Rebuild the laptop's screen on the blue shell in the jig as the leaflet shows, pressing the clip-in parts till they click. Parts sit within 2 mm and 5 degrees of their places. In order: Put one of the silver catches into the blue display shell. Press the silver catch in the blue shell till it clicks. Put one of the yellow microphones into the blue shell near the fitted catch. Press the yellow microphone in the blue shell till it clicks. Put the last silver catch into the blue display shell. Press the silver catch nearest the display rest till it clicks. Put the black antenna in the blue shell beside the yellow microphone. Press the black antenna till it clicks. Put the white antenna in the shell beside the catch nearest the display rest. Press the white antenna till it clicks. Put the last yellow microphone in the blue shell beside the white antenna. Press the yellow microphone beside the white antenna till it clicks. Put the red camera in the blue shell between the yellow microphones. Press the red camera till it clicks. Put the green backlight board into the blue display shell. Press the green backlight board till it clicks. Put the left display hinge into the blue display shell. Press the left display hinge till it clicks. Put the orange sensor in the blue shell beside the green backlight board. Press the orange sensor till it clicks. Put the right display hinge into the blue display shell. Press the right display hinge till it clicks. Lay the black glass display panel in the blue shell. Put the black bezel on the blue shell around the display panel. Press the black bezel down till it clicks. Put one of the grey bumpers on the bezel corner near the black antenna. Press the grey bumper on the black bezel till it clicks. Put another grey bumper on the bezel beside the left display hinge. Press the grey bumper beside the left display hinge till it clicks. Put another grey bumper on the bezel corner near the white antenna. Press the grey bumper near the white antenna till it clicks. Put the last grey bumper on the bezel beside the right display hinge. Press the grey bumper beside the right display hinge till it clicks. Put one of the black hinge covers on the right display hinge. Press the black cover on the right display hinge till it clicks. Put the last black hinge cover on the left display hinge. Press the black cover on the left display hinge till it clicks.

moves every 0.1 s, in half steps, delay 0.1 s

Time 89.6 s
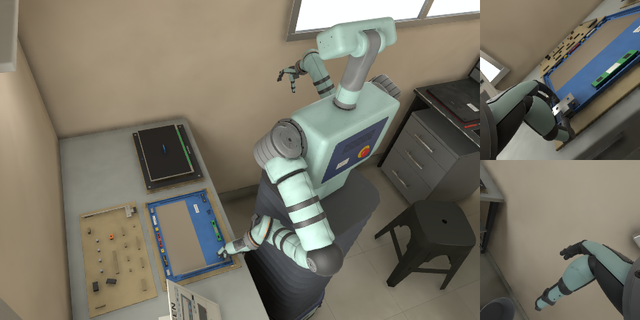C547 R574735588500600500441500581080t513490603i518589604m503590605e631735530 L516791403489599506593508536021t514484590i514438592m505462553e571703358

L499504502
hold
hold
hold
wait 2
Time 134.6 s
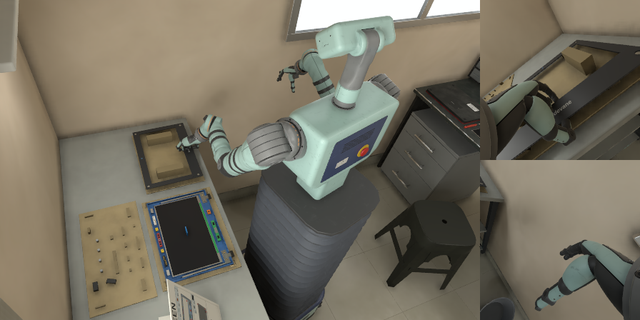C547 R574735588500600500441500581080t513490603i518589604m503590605e631735530 L468790529493598519594500535023t513485590i514436591m505464554e513732458

L499454497m500499499
L501458498e496500498
L501468498
L501478498
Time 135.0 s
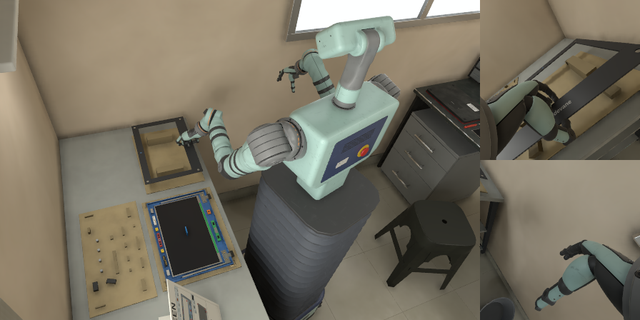C547 R574735588500600500441500581080t513490603i518589604m503590605e631735530 L468780529493598519594500535023t513485590i514436591m505463553e514733457

L501488498
hold
hold
hold
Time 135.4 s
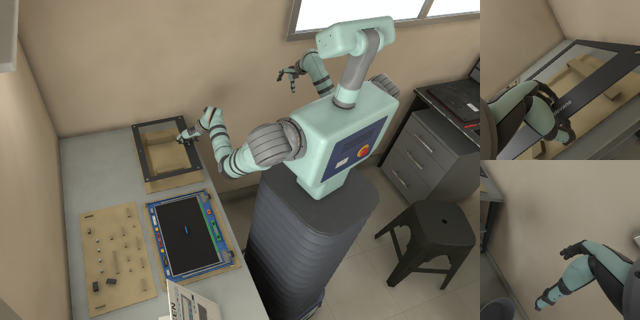C547 R574735588500600500441500581080t513490603i518589604m503590605e631735530 L468779529493598519594500535023t513485590i514436591m505463553e514733457

hold
hold
R496500485500494500500 L503496488
R487504470500488500500 L508496477
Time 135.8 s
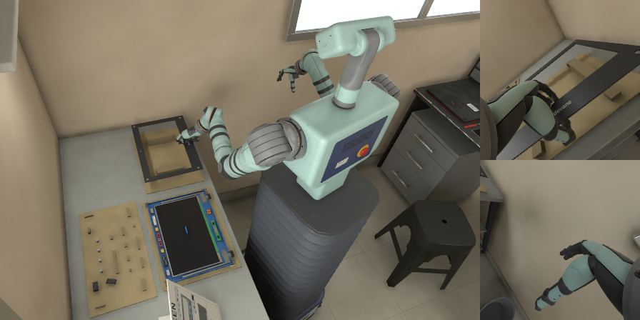C547 R574736587500600500440500580080t513490603i518589604m503590605e632735530 L468779528493598519594500535023t513485590i514436591m505463553e514733456

R478510451500480500500 L511496464
R469516435500474500500 L516498453
R465518426501470503500 L520498439
R462520421501466503500 L523498427499500502500
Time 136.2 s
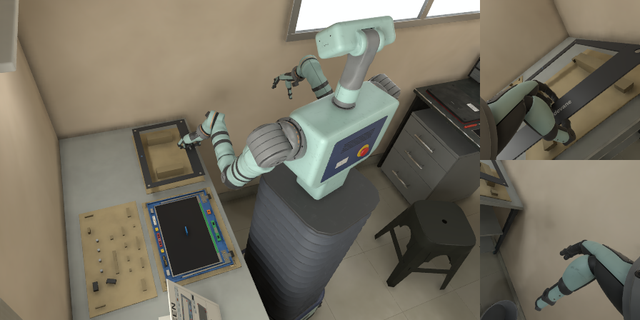C547 R567739574500600500426500567080t513490603i518589604m503590605e633738524 L472779519493598519594500535023t513485590i514436591m505463553e519739446

R461522420499464502500 L527498413e519528421
R461522420499464502500 L532498407497498501500e511522409
R461522420500466500500 L531500402e520518408
R461522420500466500500 L532500401499500502500e532512407
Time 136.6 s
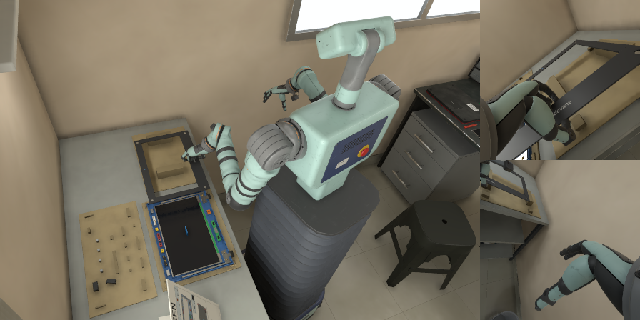C547 R558745557499600501411499545080t513490603i518589604m503590605e634741518 L478779499492598519593501536023t513485590i514436591m505463553e524744427

R461522420499464502500 L533498399499500502500e535506404
R462520421499464502500 L535498400497500501500e532498405
R462522421499466502500 L535500400497498503500e530490404
R461522420499466502500e501498507 L532500401e539482404
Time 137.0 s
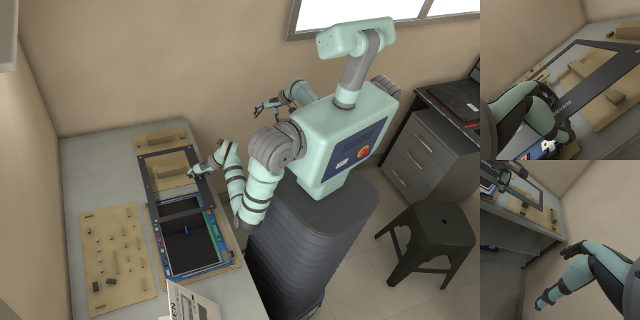C547 R551750542498600501403498523080t513490603i518589604m503590605e633742515 L484779479491598518593502535023t513485590i514436591m505463553e529745411

R461522420497466501500e500494515 L532504401
R463522423497464501500e488500503 L534508401
R463520425499466502500e481500498 L534512406
R464518428499468502500e483494519 L533516408
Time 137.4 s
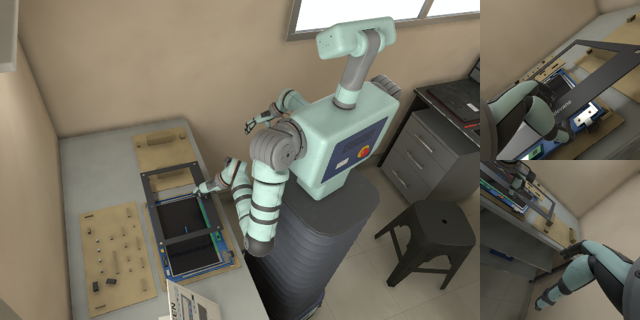C547 R541756522498600500400498493080t513490603i518589604m503590605e630742515 L493781455490598518593503536023t513485590i514436591m505463553e537736383

R470516439499472502500e484492521 L531516418
R478514451500478500500 L528516431
R484508467499484502500 L521512446
R489504480499490502500 L516508457
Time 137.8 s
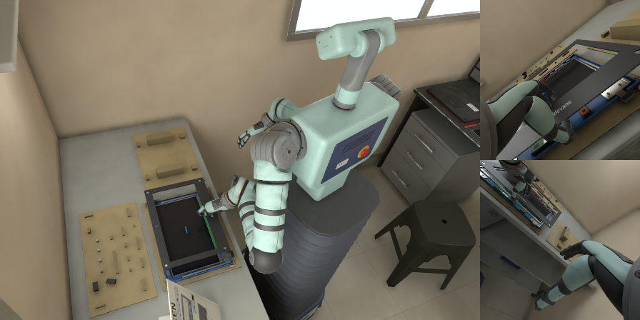C547 R535759510497600500403497476080t513490603i518589604m503590605e627741517 L498785439490598518593503536023t513485590i514436591m505463553e540727369

R496500489 L513506471
L508502482
L504500491
R501498503
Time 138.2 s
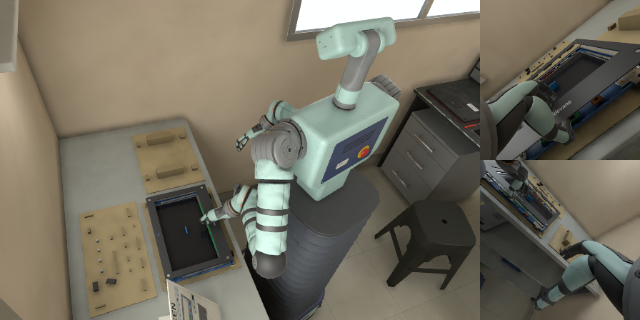C547 R534759509497600499403497474080t513490603i518589604m503590605e626741517 L500786434490598517593503536023t513485590i514436591m505463553e540723365

hold
hold
hold
hold
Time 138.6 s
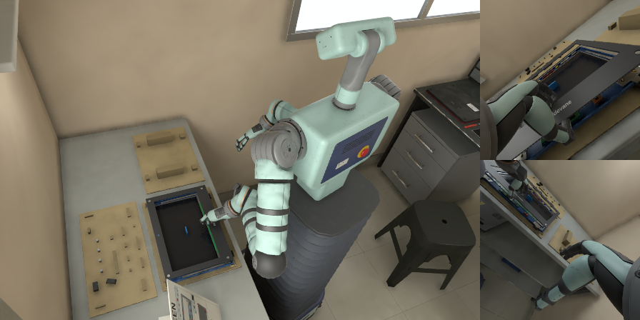C547 R534759509497600499403497474080t513490603i518589604m503590605e626741517 L500786434490598517593503536023t513485590i514436591m505463553e541723365

R501496503 L501496503
hold
L501498503
hold
hold
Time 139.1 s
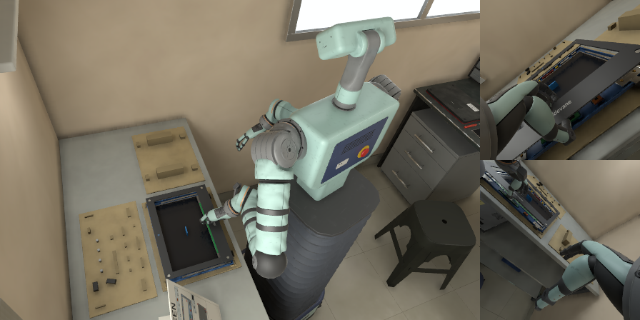C547 R534759509497600499403497474080t513490603i518589604m503590605e626741517 L500786435490598517593503536023t513485590i514436591m505463553e541723365

hold
hold
hold
L502502501
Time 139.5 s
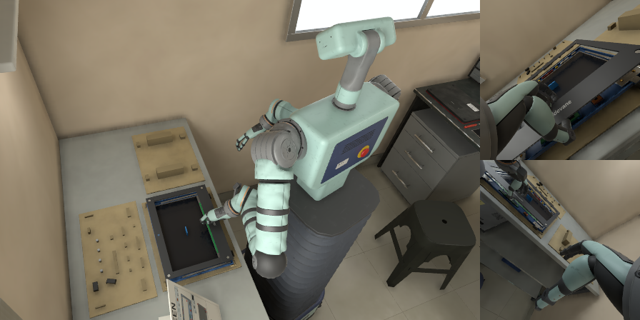C547 R534759509497600499403497474080t513490603i518589604m503590605e626741517 L500786435490598517593503536023t513485590i514436591m505463553e541723365

L504508502497500501500
L504516502
L504520502498500499500e491506505
L503516499498500499500
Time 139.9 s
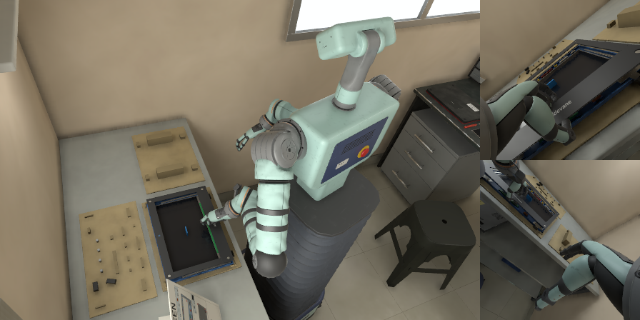C547 R534759509497600499403497474080t513490603i518589604m503590605e626741517 L501789435490598516593504536023t513485590i514436591m505463553e541724366

L500510500t502489498
L502506501
L502504501
hold
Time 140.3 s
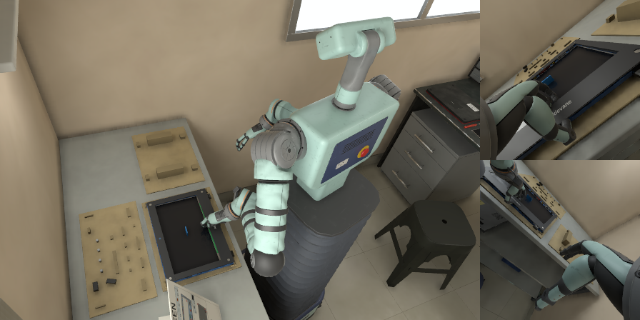C547 R534759509497600499403497474080t513490603i518589604m503590605e626741517 L501792435490598516593503536023t514485591i514436591m505463553e540725367

L500498500
L498498499
hold
hold
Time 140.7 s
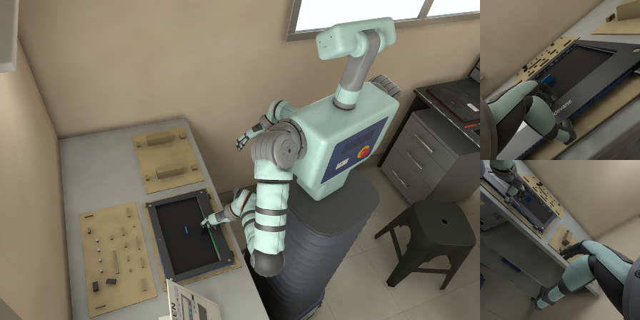C547 R534759509497600499403497474080t513490603i518589604m503590605e626741517 L501793434490598516593503536023t514485591i514436591m505463553e539725367

hold
hold
L497498503
L496498505500502500500
L497496503
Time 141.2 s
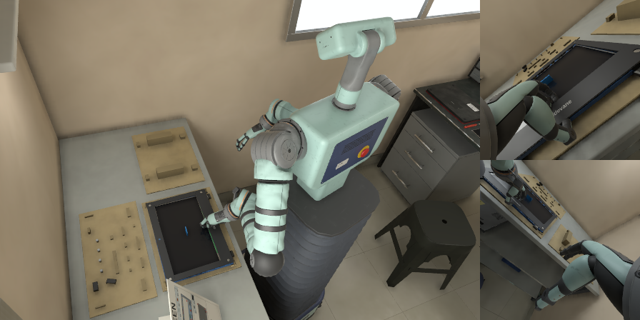C547 R535759509497600499403497474080t513490603i518589604m503590605e626741517 L500793435490598516593503536023t514486591i514437591m505463553e539725367

hold
hold
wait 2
L500498500499502502500
L501498498499504502500
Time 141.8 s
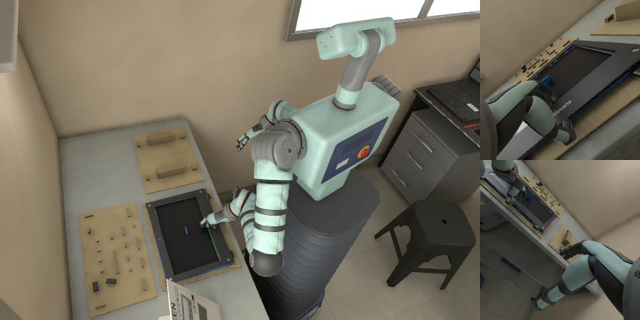C547 R535759509497600499403497474080t513490603i518589604m503590605e626741517 L500793435490598516594503535024t514486591i514437591m505463553e539725367

L499498497500504500500
hold
hold
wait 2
L501498498500502500500
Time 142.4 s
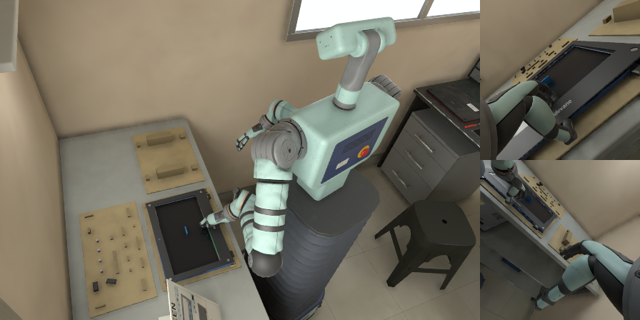C547 R535759509497600499403497474080t513490603i518589604m503590605e626741517 L500793435491598516594503533024t515486591i514437591m505463553e538725366

L502498496500504500500
Lt498488497
L500496500499502502500
L500496500
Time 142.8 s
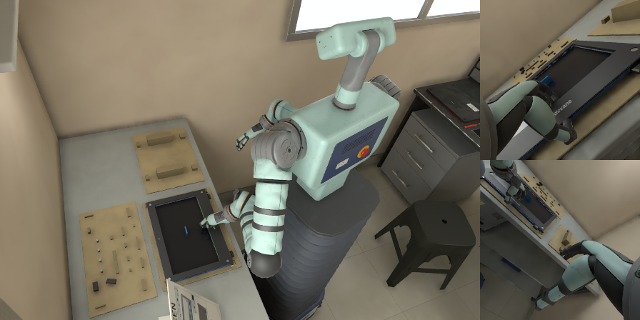C547 R534759509497600499403497474080t513490603i518589604m503590605e626741517 L500793434491598517595503531024t515486591i514437591m505463553e537724366

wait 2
Lt500494499i501506499
Lt501500500i500501500
Lt500501500i500499500
L500498500t499502500i500499499
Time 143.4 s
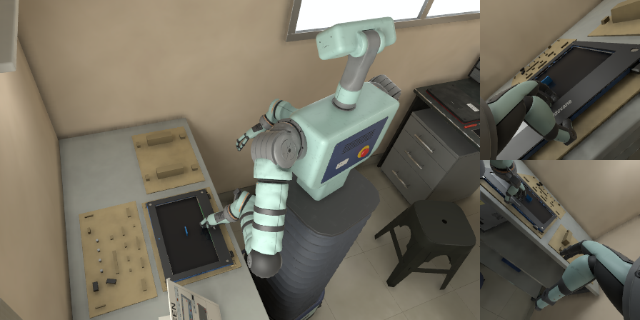C547 R535759509497600499403497474080t513490603i518589604m503590605e626741517 L500793434491598516595504531025t515486591i514436592m505463553e537724366

Lt499502500i500498500
Lt499503500i500498500
Lt499504501i499497500
Lt500503500i500497499m500500501
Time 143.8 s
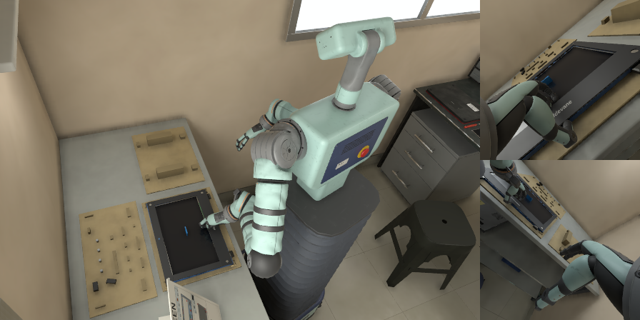C547 R534759509497600499403497474080t513490603i518589604m503590605e626741517 L500793434491598516595504531030t514490591i514433592m505463553e537724366

Lt499501500i499498500m500501505
Lm500501506
Lm500501506
Lm500500504
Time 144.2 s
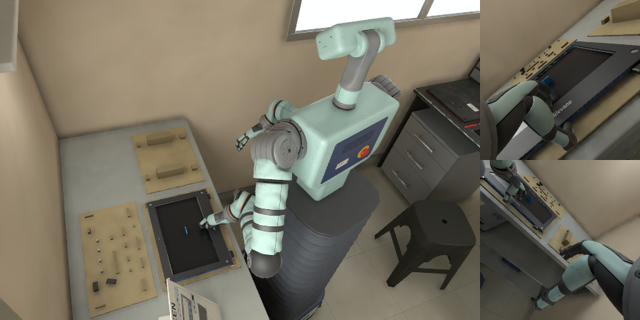C547 R534759509497600499403497474080t513490603i518589604m503590605e626741517 L500793434491598516595504531031t513491591i513431592m505464559e537724366

Lm500500503
hold
hold
L499494502503496497500
L497490501505492493500
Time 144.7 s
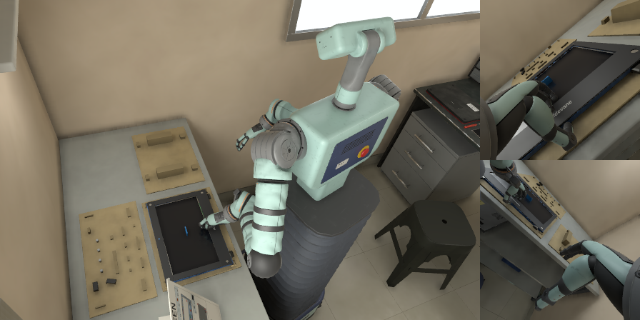C547 R534759509497600499403497474080t513490603i518589604m503590605e626741517 L500793434491598516595504531031t513491591i513431592m505464562e537724366

L499492502
hold
L500498500502500501500
L500498500t500498499i500502500
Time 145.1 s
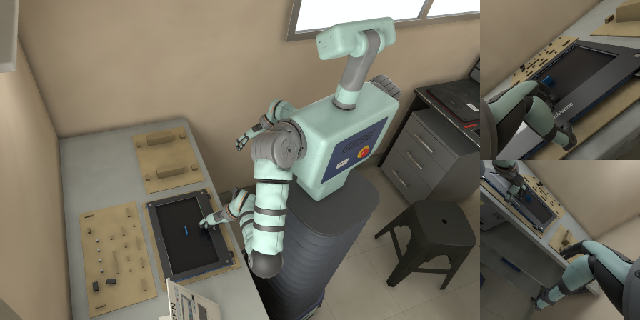C547 R534759509497600499403497474080t513490603i518589604m503590605e626741517 L500792434493598518594500534031t513491591i513431592m505464562e538724365

Lt500495499i500504500
Li500505500
Lt501494500i501505500
Lt500501500i501505500
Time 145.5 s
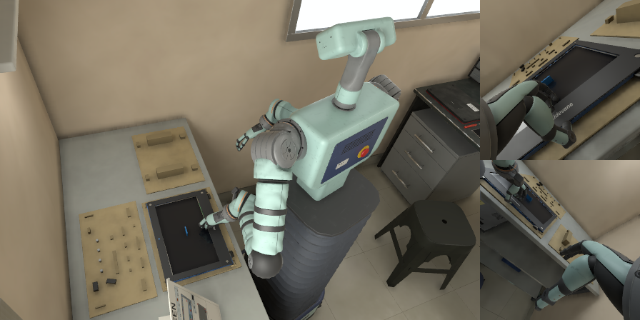C547 R534759509497600499403497474080t513490603i518589604m503590605e626741517 L500792434493598519594500534026t513488591i513435592m505464562e538723365

Lt500501500i501505500
Lt500499500i500501500
Lt500495499i500502499m500500498
Lm500500497
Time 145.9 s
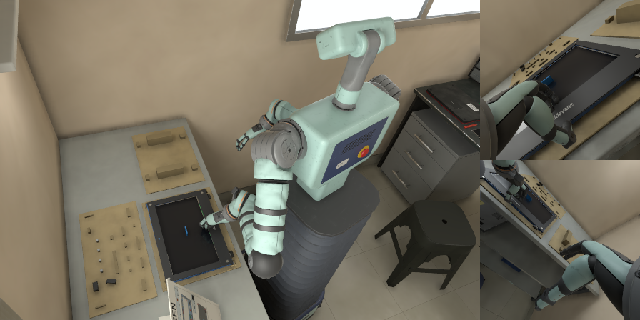C547 R534759509497600499403497474080t513490603i518589604m503590605e626741517 L500792434493598519594500534025t513488591i514438592m505464562e538723365

Lt500495499i500504499
Lm500500497
Lt500495499i501505499
Lm500500497
hold
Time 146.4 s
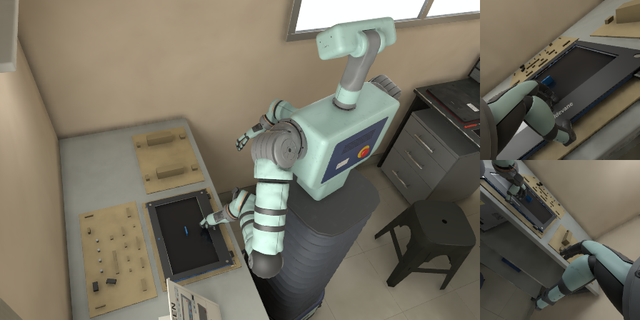C547 R535759509497600499403497474080t513490603i518589604m503590605e626741517 L500792434493598519594500534023t513486591i514437592m505464557e538723365

L499498502500498500500
L498498504m500500498
hold
hold
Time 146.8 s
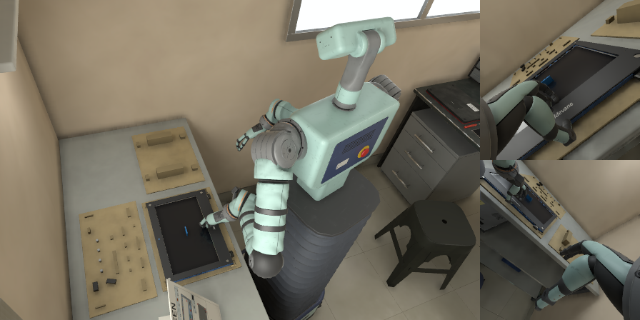C547 R535759509497600499403497474080t513490603i518589604m503590605e626741517 L500792434492598519594500535023t514486591i514437592m505464554e538724366

Lm500499498
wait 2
Lt500498499i500503499
Lt499500500i500501500m500501501
Lt500501500i500499500
Lt498502500i500498500
Lt499503500i500497500
Lt499503500i500497500
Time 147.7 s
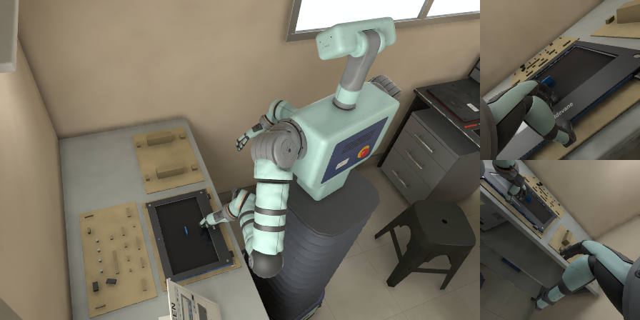C547 R535759509497600499403497474080t513490603i518589604m503590605e626741517 L500792435492598519594500535026t513488591i514436592m505464554e538724366

Lt500505502i499495500m500500503
Lt500502501m500500505
Lt500500499m500500505
Lm500500505
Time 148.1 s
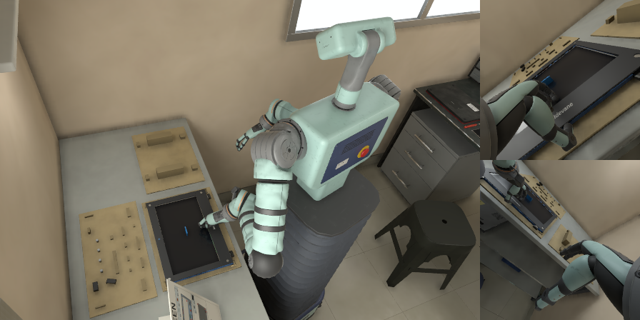C547 R534759509497600499403497474080t513490603i518589604m503590605e626741517 L500792435492598519594500535032t512492592i513431592m505464557e538724366

hold
Lm500499503
hold
hold
R491502490500496500500e494494515 L500482500e497496497
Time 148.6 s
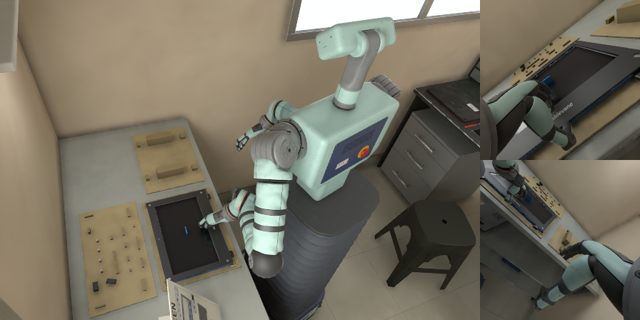C547 R534759509497600499403497474080t513490603i518589604m503590605e626741517 L500792435492598519594500535031t512491591i513431592m505463562e538724366

R482506477500494500500e484488528 L494466493498498499500e498488488
R468512462498492499500e471484531 L474466469496498498500e487472475
R456518446498488499500e456480531 L453476443492500499500e468456462
R445522435500486500500e440472533 L439486425492500499500e455444457
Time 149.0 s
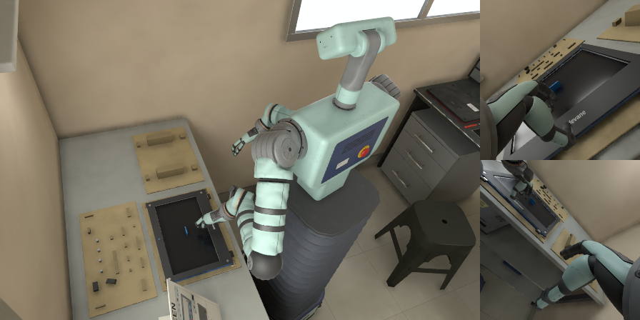C547 R528762501498600499405497468080t513490603i518589604m503590605e619737523 L494786428493598516593501536031t512491591i513431592m505463562e534718360

R441526429499486502500e432476516 L433494419493500497500e452438460
R441526429499484502500 L431498418491500496500e450438465
R442524427499484502500 L431496418490500498500e451438472
R444524428499484502500 L433494419490500498500e452438479
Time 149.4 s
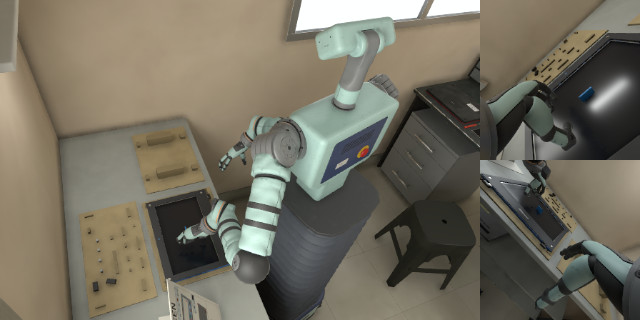C547 R516768487498600499409497459080t513490603i518589604m503590605e608734524 L481786412496599511593500536031t512491591i513431592m505463562e526708354

R444526428499484502500e424470478 L435496418490500498500e453438484
R448534434499484502500e419454496 L436496420490500498500e456444490
R456542446498486499500e424452493 L437498425491500496500e459452495
R471548466e446466488 L445504435493500497500e467468501
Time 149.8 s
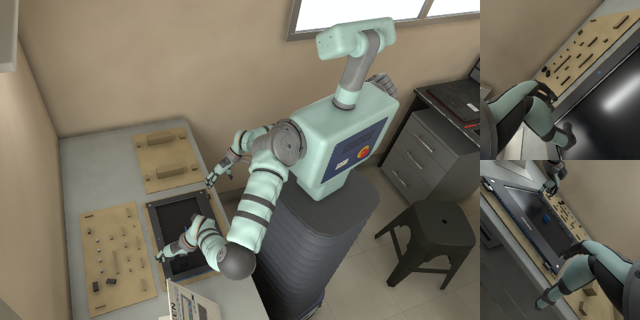C547 R504776472498600499415498448080t513490603i518589604m503590605e592728519 L466785393498600504594500535031t512491591i513431592m505463562e516694350

R487548484499498502500e471482487 L459510449494500499500e476486505
R498536495e484488491 L478516471
R502524501e489492495 L495518491497500501500
R502514501e490492498 L503516499
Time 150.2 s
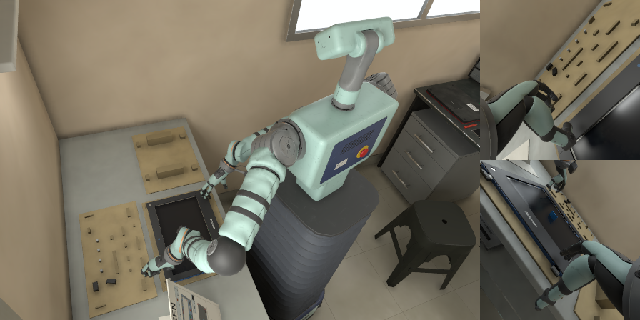C547 R501786469498600499416497446080t513490603i518589604m503590605e583722517 L458790383499600500594500535031t512491591i513431592m505463562e510691351

R502510501e490494498 L502512501
R503508499e492492499 L501508503
R502510501e490492498 L502510501
R500512500e491492496 L502516501
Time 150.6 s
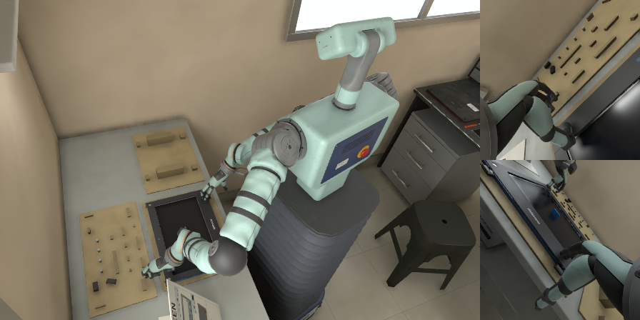C547 R501788469497600498416496446080t513490603i518589604m503590605e581721517 L458791384499600500594501535030t511490590i513431592m505463562e510693352

R500512500e491494496 L500518500t502502501
R498512499 L499518497
L499520497t503503501
Rm501498502
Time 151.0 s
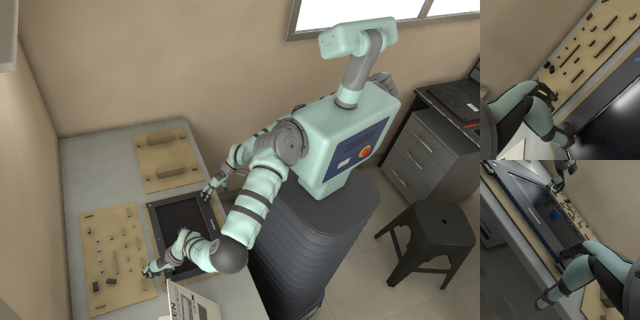C547 R502789469495600497416495447080t513490603i518589604m503591604e581720517 L458791384500600500594500535030t511489590i513431592m505463562e510693352

Lt503504501
Lt504504501
Rm501498502 Lt504505501
R497508501 L499518497
R497494501 L499504497t504505501
R499474502m501498502 L494490499t503499501i500502500
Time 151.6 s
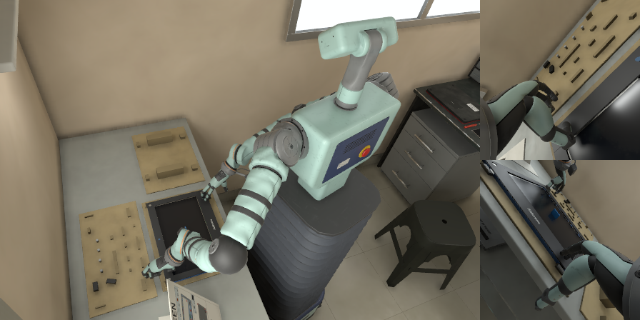C547 R502789469495600497416494447080t513490603i518589604m503590605e581720518 L458791384501600500594499535030t512489591i513431592m505463562e509692352

R502440505 L473472502t502491500i501508500
R512416518501502498500m500500499e494458559 L449460502t500488499i501511500
R528418541500508500500m499501499e509456576 L429468502i502512500
R543432558498516499500 L411484503t500493499i501508500
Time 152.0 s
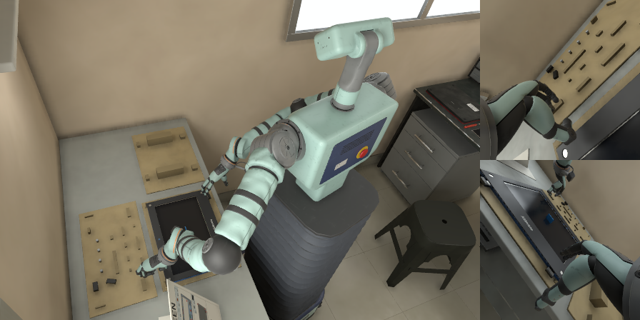C547 R502778470497600499415497447080t513490603i518589604m504588606e581715525 L452787383500600500594500535021t514483591i513437592m505463562e506689352

R550444572498524499500 L402494501t500495500i500505500
R553450579501530498500 L399496498i500504500
R554456582501530498500e573506553 L401496497t500502500i500502499e446508544
R556458583500528500500 L408494497t500502499i501505498m500500498
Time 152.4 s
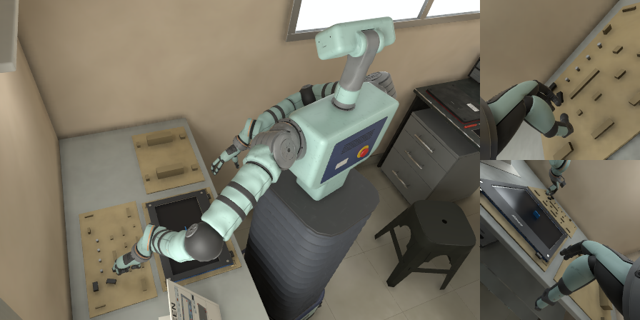C547 R513764487497600499406497465080t513490603i518589604m503589606e596713544 L428786383500600500594500535009t514476591i515446592m505463562e491689362

R558460584500528500500 L423494497t500499500i500501500m500501500
R556462581500526500500 L442498499t501496500m500500501
R550466572501524498500 L463504499t500499500i500501500m500500501
R541472557501520498500 L482508501t500497499i500503499m500500498
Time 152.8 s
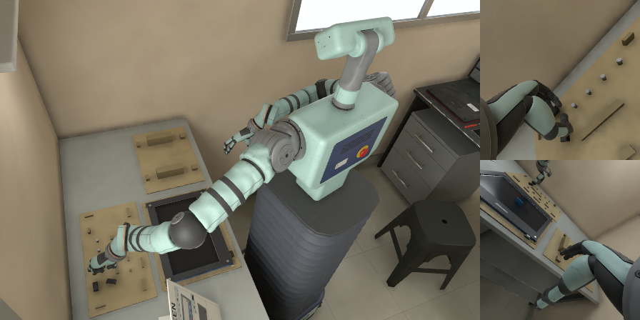C547 R525755505496600499401496484080t513490603i518589604m503589606e611711553 L411786383500600500594500535007t515475591i515448592m505464562e485693370

R529480539500514500500 L496506500t500501500i500501500m500500501
R520488524500508500500 Lt500499500i500498500m500500501
R510492511 Li500498501
R505496504
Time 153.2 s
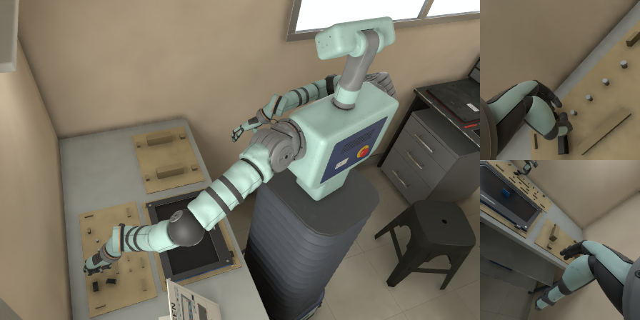C547 R530752513497600500400497493080t513490603i518589604m503589606e617709556 L410787383499600500594501535006t514475590i515448591m505464562e485695371

hold
hold
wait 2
L503496497
R503498497
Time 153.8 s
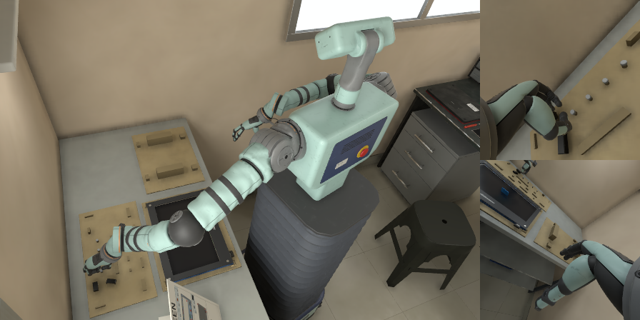C547 R530752513497600500400497493080t513490603i518589604m503589606e617709556 L410788383499600500594501535006t515474590i515448592m505464563e485695371

hold
hold
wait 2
L504496500
hold
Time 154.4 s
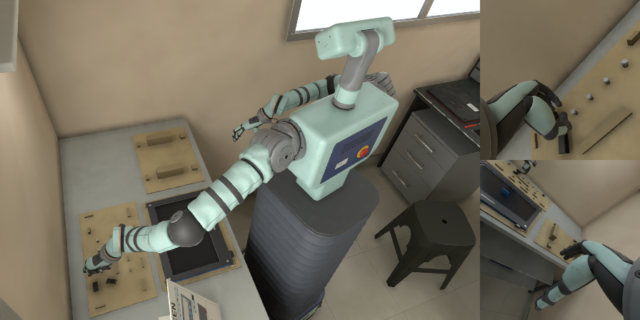C547 R530752513497600500400497493080t513490603i518589604m503589606e617709556 L410788382499600500594501535006t515474590i515448592m505464563e485695370

hold
hold
L500506509
L499514517
L501516513
